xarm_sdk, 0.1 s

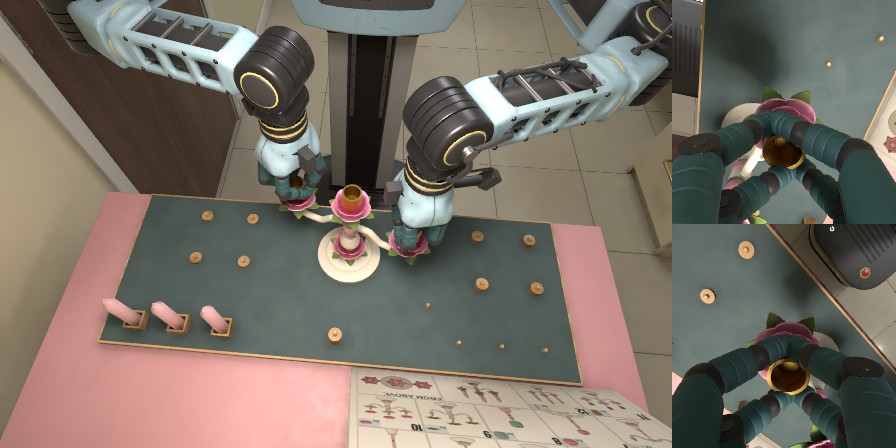R 438 -105 180, -1 0 -100, -72 69 0, 0, tips 20 -3 128, 19 5 131, -19 9 132, -19 2 129. L 500 75 180, 0 0 -100, 97 23 0, 0, tips 20 -3 126, 19 -10 132, -19 3 126, -19 10 133. Base. Camera 783 -6 696, -48 -5 -87, -9 100 -1
right.set_servo_cartesian([438.2, -105.1, 179.6, 179.9, -0.4, -133.8])
right.set_gripper_position(0)
right.move_thumb(19.9, -3.1, 127.6)
right.move_index(18.6, 5.2, 130.6)
right.move_middle(-18.6, 9.1, 131.5)
right.move_ring(-18.6, 2.4, 128.5)
left.set_servo_cartesian([500.4, 75.0, 179.8, -180.0, -0.1, 103.0])
left.set_gripper_position(0)
left.move_thumb(20.3, -2.6, 125.9)
left.move_index(18.6, -10.0, 131.8)
left.move_middle(-18.6, 3.2, 126.4)
left.move_ring(-18.6, 10.4, 132.6)
base.move(0.0, 0.0, 0.0)

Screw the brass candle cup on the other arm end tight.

right.set_servo_cartesian([438.9, -104.8, 180.5, 180.0, 0.1, -123.3])
right.move_thumb(18.9, -9.1, 128.5)
right.move_index(18.6, 3.7, 126.1)
right.move_middle(-18.6, 3.6, 126.0)
right.move_ring(-18.6, -3.2, 126.0)
left.set_servo_cartesian([499.0, 76.0, 180.2, -179.9, -0.2, 114.0])
left.move_thumb(19.4, 8.5, 127.9)
left.move_index(18.6, -3.5, 125.8)
left.move_middle(-18.6, -4.3, 126.4)
left.move_ring(-18.6, 3.0, 125.6)
base.move(0.1, 0.0, 0.0)
